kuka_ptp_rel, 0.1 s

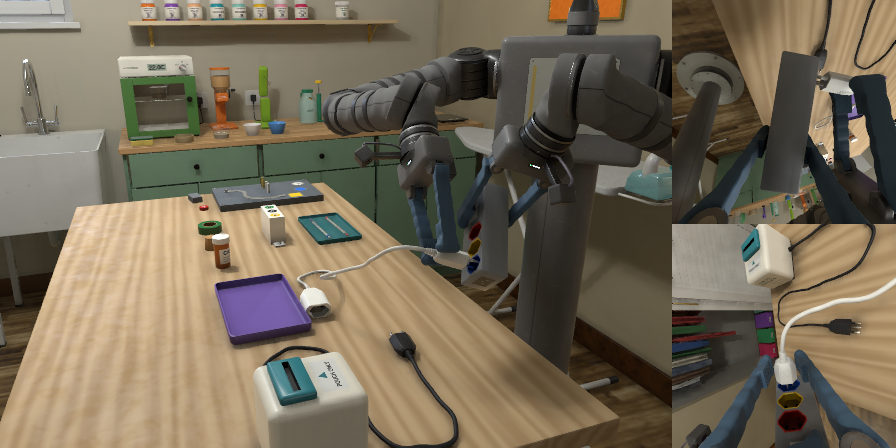R joints 76 35 -72 90 -134 69 80, 716 -82 174, 57 40 -72, -46 -57 -68, 33. L joints 76 4 -50 53 -138 126 29, 610 -50 188, -25 -49 -83, 51 -80 32, 41. Camera 1416 135 465, -83 -45 -33, -48 88 -1

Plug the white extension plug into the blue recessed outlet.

R: PTP_REL {A1 -0.13, A2 -0.18, A3 -0.12, A4 0.43, A5 -0.56, A6 0.10, A7 0.66}
R: GRIP(0.0)
L: GRIP(31.2)
